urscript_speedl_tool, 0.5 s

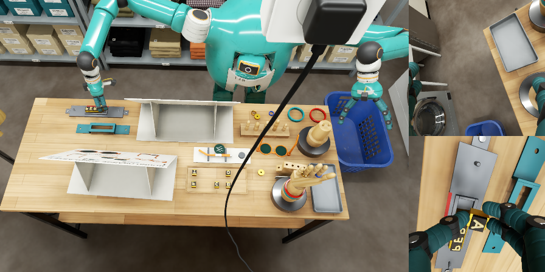R -423 1119 704, 0 98 -20, 30 -19 -93, 16, tips 0 -17 145, 12 14 145, -12 18 147. L 559 895 503, 16 76 -63, -82 46 35, 126, tips 0 75 145, 12 -74 147, -12 -74 147. Base. Camera 2066, 1 89 45, 100 -1 0

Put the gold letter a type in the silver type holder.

speedl(in_tool([0.009, -0.025, 0.043, -0.01, -0.01, 0.02]), a=5) # right
rq_move(253) # right
set_thumb([0.000, 0.000, 0.000]) # right
set_index([0.000, 0.000, 0.000]) # right
set_middle([0.000, 0.000, 0.000]) # right
speedl(in_tool([0.000, 0.000, 0.000, 0.00, 0.00, 0.00]), a=5) # left
rq_move(0) # left
set_thumb([0.000, 0.000, 0.000]) # left
set_index([0.000, 0.000, 0.000]) # left
set_middle([0.000, 0.000, 0.000]) # left
set_base([0.000, 0.000, 0.000])
